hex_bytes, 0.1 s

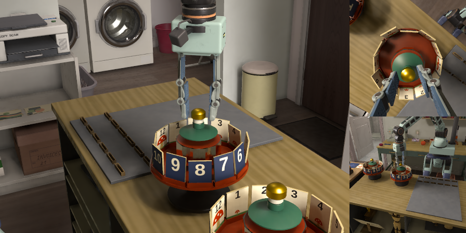R 39 371 882, -1 100 1, -97 -1 24, 43. Base. Camera 582, -1 40 92, 100 3 0

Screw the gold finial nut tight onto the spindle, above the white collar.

7FB80E79D800800800AFE800800800
